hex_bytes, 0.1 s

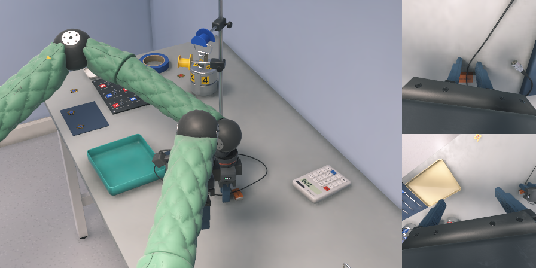R -22 992 1042, 0 100 0, -18 0 98, 110. L 44 1232 1339, 0 100 0, -10 0 100, 30. Camera 2044, -1 60 80, 100 2 0

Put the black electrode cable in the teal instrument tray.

800800800800800800000802805800800800800F20
